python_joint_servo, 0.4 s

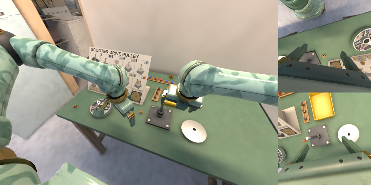R joints 101 21 -92 111 104 -102 -56, 468 -24 170, 34 6 -94, 1 -100 -6, 109. L joints 114 50 -113 134 111 -86 81, 368 182 133, 9 -4 -100, 47 88 0, 110. Torso joints 321. Base. Camera 149 29 520, 67 25 -70, 35 -94 0
right.servo_j([1.759, 0.362, -1.612, 1.943, 1.812, -1.781, -0.986])
right.gripper.move(0.109)
left.servo_j([1.991, 0.867, -1.967, 2.343, 1.937, -1.506, 1.409])
left.gripper.move(0.110)
torso.move(0.321)
base.move(0.000, 0.000, 0.000)

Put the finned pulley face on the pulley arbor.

right.servo_j([1.690, 0.614, -1.682, 1.859, 2.028, -1.692, -0.718])
left.servo_j([1.865, 0.474, -1.883, 2.126, 1.854, -1.425, 1.361])
